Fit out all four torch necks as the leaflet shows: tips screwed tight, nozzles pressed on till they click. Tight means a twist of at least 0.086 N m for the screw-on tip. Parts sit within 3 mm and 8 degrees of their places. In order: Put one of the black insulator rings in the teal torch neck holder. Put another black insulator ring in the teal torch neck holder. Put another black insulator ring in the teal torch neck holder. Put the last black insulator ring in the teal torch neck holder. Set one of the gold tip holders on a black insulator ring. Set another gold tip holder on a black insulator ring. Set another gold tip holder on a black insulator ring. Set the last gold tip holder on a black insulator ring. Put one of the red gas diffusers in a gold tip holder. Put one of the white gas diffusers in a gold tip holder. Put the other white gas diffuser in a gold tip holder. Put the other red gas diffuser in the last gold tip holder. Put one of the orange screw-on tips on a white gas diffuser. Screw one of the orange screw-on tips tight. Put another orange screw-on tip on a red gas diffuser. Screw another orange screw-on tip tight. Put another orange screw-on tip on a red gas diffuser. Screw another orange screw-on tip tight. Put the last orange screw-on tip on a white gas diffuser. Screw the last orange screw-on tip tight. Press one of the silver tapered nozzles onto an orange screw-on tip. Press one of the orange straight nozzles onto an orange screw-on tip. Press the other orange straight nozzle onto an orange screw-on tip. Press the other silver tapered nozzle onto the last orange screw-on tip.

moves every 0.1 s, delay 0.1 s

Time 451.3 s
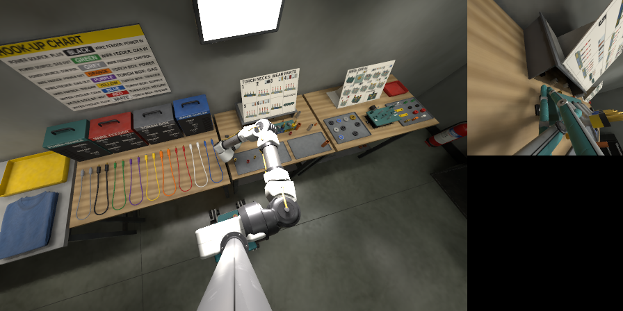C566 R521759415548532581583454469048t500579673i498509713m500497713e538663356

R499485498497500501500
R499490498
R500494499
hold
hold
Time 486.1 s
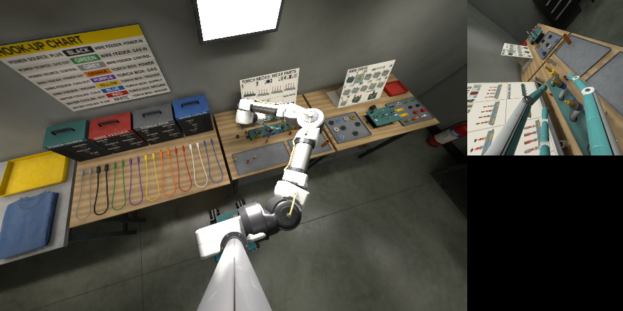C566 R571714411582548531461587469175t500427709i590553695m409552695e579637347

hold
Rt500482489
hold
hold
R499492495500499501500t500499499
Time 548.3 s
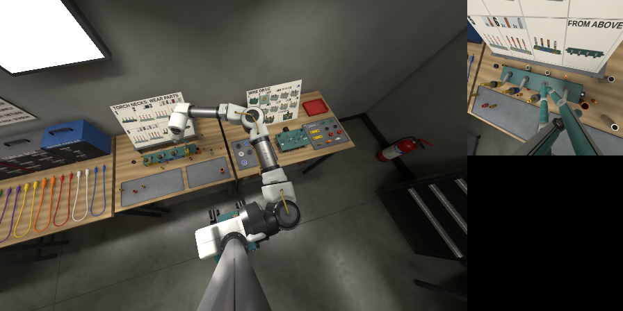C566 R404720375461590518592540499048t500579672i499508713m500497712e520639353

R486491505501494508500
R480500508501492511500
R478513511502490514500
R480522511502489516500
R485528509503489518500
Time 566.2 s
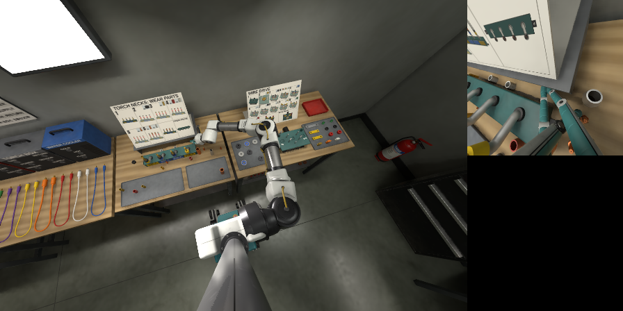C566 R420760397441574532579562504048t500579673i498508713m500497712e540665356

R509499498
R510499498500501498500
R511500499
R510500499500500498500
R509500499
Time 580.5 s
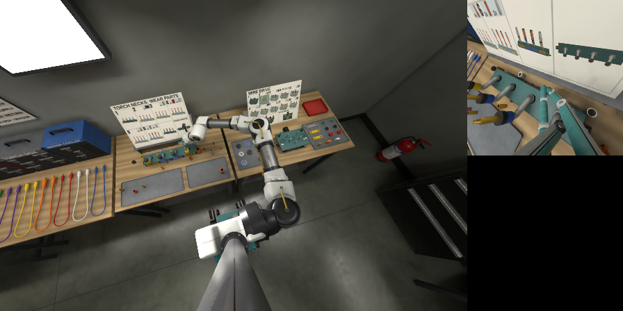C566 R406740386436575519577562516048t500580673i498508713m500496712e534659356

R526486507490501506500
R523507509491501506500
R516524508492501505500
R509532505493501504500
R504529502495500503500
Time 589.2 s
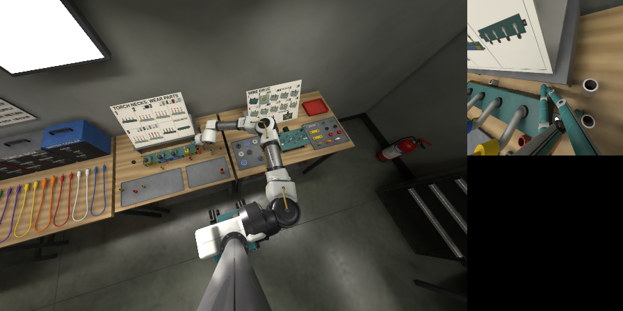C566 R422759395443576532578562493049t500580672i498508713m502495711e540660356

R509500500500502500500m498506501
Rm499506501
Rm499507501
Rm499504501
Rm500502501
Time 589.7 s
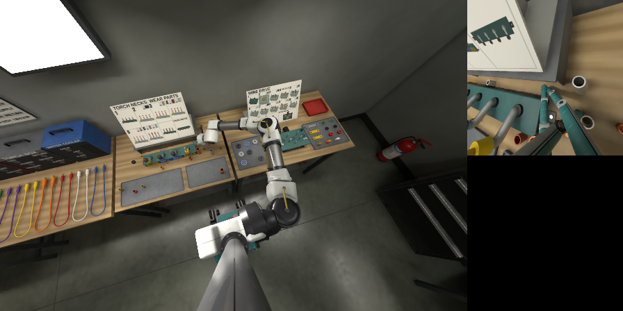C566 R425759396444576533578562492049t500580672i497509713m501497712e541660356

Rm500501501
Rm499502500
R499496497m499502500
R497491495
R496483493e498489501
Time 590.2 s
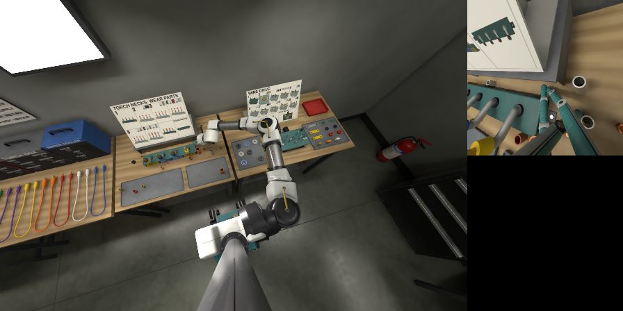C566 R425759395444576533578562492049t500580672i497508713m501496712e541659356

R493476490
R494468486500501498500
R496460481500501494500
R499452477501502489500
R502447475502503484500e481451496
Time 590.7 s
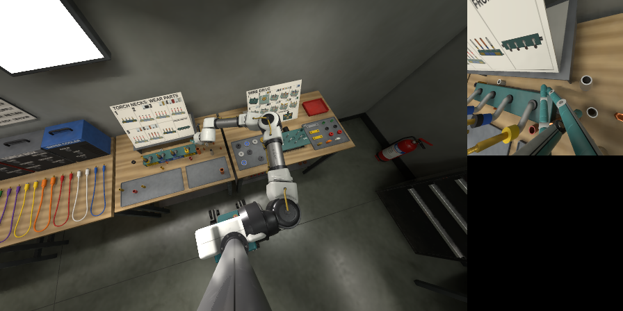C566 R423743389450579534582556491049t500580672i497508713m501496712e540648356

R504447473502504481500e475445492
R505448474502505479500e470447489
R506452474502505479500
R507452475502505480500
R507455476502504482500
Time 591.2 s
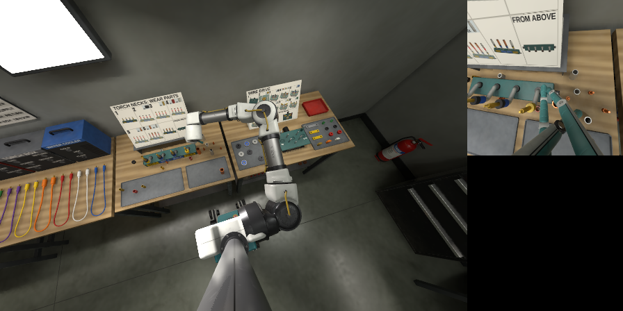C566 R428723379476589539594531486049t500580672i497508713m501496712e529627352

R508459477502503485500
R507468481502502489500
R506478486501501493500
R504487491501501496500
hold
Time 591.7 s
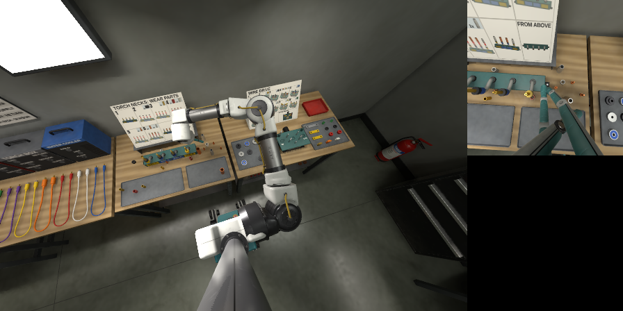C566 R432713374488590541597520485049t500580672i497508713m501496712e524617348

hold
hold
hold
B500502500
R499499498 B501508500
B501518500
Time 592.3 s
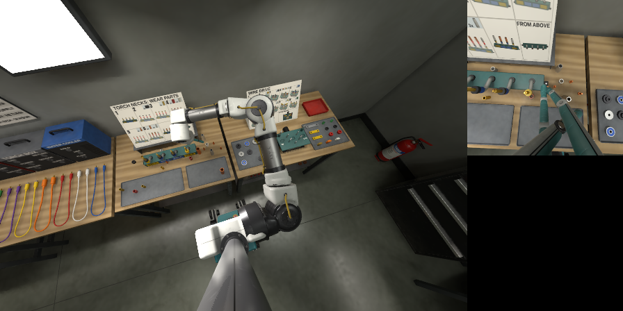C566 R431712373489590541597519484049t500580672i497508713m501496712e522617347

B501529500
R494500497500500499500 B502539500
B503547500
B503554500
R498499499 B503559500
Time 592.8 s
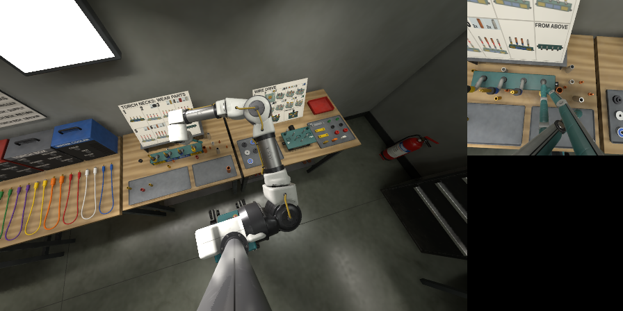C566 R428713372489591541597519484049t500580672i497508713m501496712e515617345

B504564500
B504568500
B504570501
B504571501
B504571500
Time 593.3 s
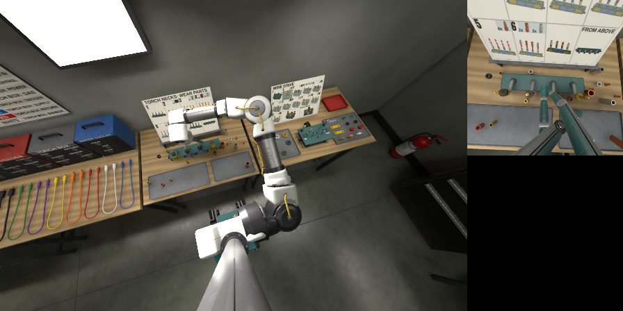C566 R430713373489591541597519484049t500580672i497508713m501496712e521617347

B504569500
B503565500
B503561501
B503555501
B503547500
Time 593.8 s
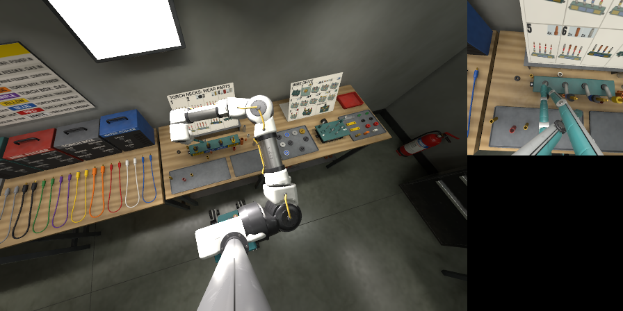C566 R432713374489590541597519484049t500580672i497508713m501496712e525617348

B502539500
B502530500
B501521500
B501511500
hold
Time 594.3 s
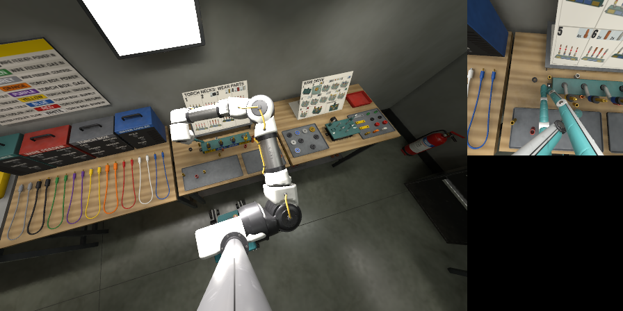C566 R434713374489591541597518484049t500580672i497508713m501496712e527617349

hold
hold
hold
hold
hold
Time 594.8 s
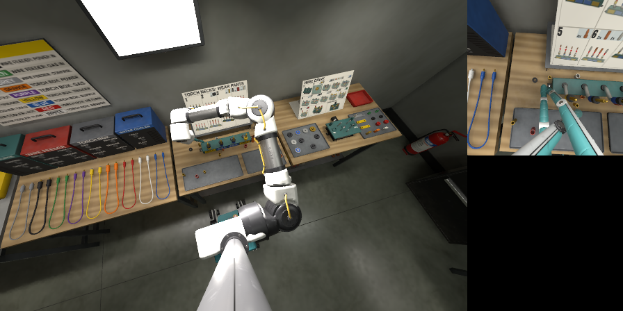C566 R432712373489591541597519484049t500580672i497508713m501496712e523617348

hold
hold
hold
hold
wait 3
R501494502500499501500
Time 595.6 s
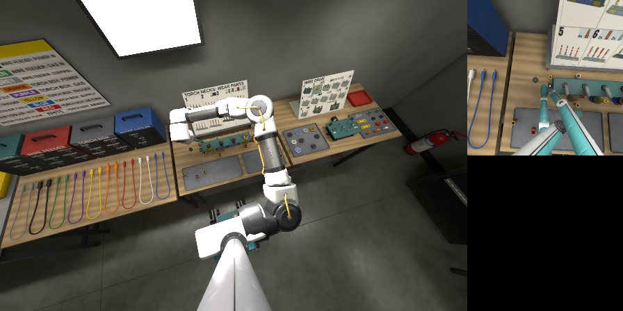C566 R432713373489591541597519484049t500580672i497508713m501496712e523617348

R504491506500497502500
R509496514499494504500
R513506520498491506500
R515518523498488507500
R515525522498486509500
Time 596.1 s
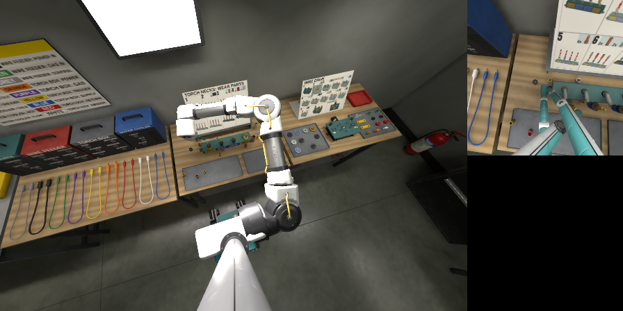C566 R435714380478590537597526495049t500580672i497508713m501496712e534620351

R513528519499485510500
R511529516500485511500
R510529515500485511500
R509530513500485511500
R509531513501485511500
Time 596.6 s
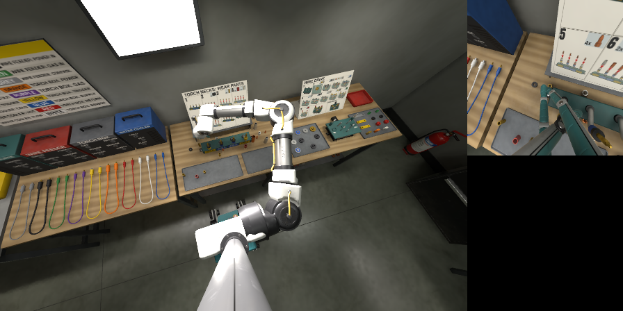C566 R438727387457585529590540515049t500580672i497508713m501496712e551634354

R509533512502485511500
R508534512503486512500e532543499
R508535511503487511500
R507534511503489510500
R506533510502492508500
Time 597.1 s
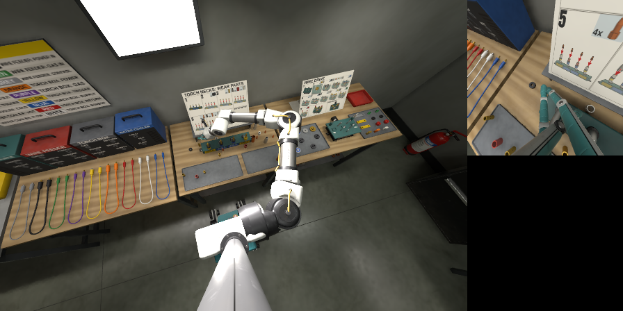C566 R440739391441578523580551532049t500580672i497508713m501496712e564652354

R504526509502495506500
R502518506
R500510503
hold
R499500499
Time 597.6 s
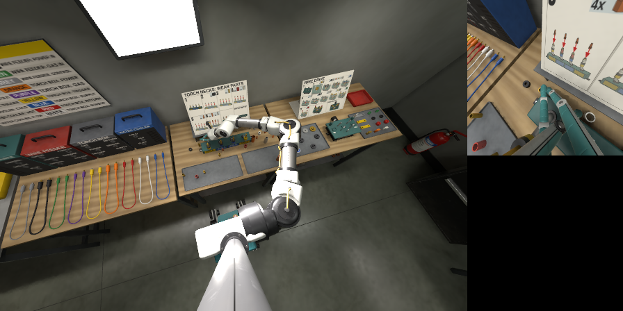C566 R441747394436574521576554536049t500580672i497508713m501496712e566661353

hold
hold
hold
R499499498
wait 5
R499504499
R499509500
R500515502
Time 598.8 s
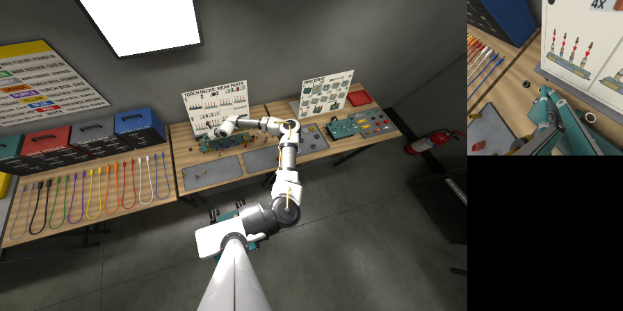C566 R441748394436574521576554536049t500580672i497508713m501496712e566662353

R500517505
R501518506
R501518507
R501516506
R501515505
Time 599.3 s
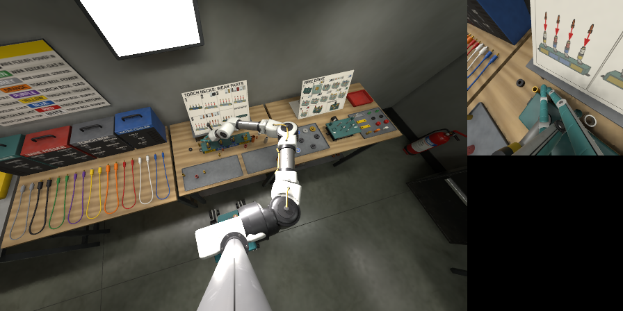C566 R441756397436574521576554536049t500580672i497508713m501496712e565668352

R500511504
R500508502
R499504501
R499502500500500499500m499504501
R499501498m498504501
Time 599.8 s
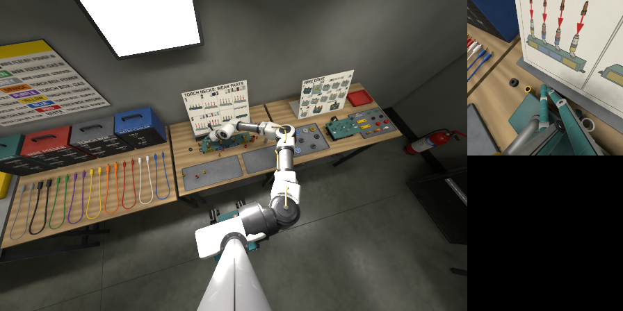C566 R442760399436574521576554536049t500580672i498508713m502495712e564671352

Rm498505501
Rm498505501
Rm497506502
R500500498m496507502
R502499498
R504499499499500501500m498506501
R507498499498501501500m495507501
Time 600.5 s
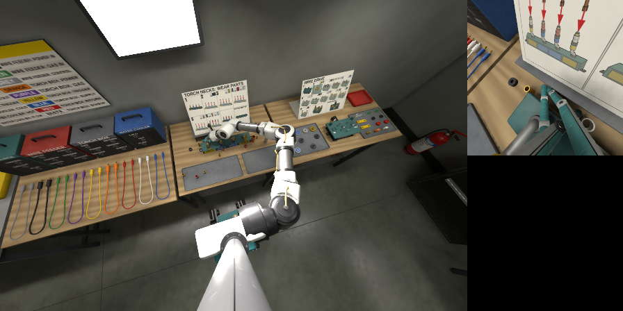C566 R442760399437575521576554536049t500580672i497509713m501497712e564671352

R510498500496503501500m495508501
R513497501494504500500
R514498502494505500500
R515499503496505500500
R515500504498505500500m493509502
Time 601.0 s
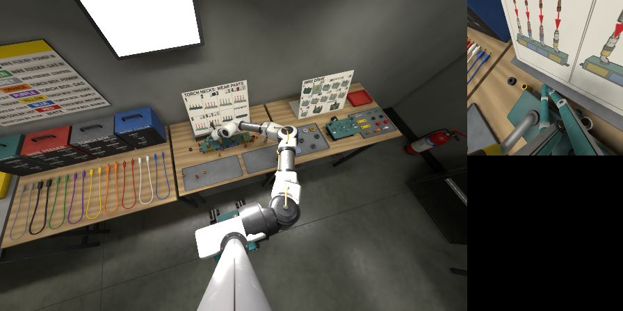C566 R447759400437575519577557529049t500580672i498509713m502497711e568672351

R516500504
R517500504
R517500503500501500500
R517500503m494508502
R516500503
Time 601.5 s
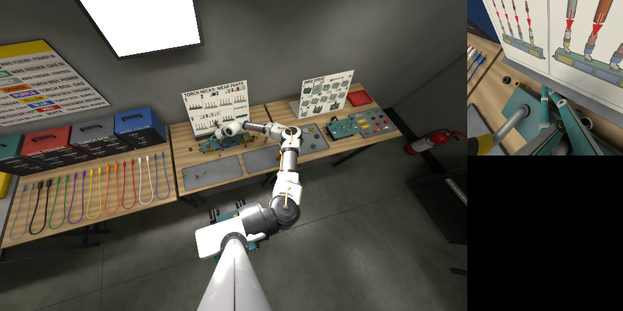C566 R453760402438576520578557525049t500580672i498509713m502497711e573672349

R514500502m494509503
R511500501e508500497
R507499500m493510503e506499498
Rm493509502e503499499
R501499499m491510502
